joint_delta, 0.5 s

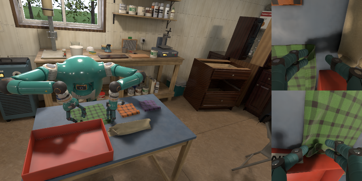R joints 112 66 -65 107 101 -75 -46, 517 -73 62, 6 36 -93, -39 86 32, 36, tips 0 -27 145, 12 26 147, -12 26 147. L joints 117 62 -73 99 -84 85 64, 554 123 37, 7 -10 -99, 100 1 7, 36, tips 0 27 145, 12 -26 146, -12 -26 147. Torso joints 322. Base. Camera 1330 -113 689, -79 40 -46, 40 91 11

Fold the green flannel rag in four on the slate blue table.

R534512508497534474502507t500497500i500504500m500503500 L516506509494516520494504t500502500i500498500m500498500 T501 B500500500
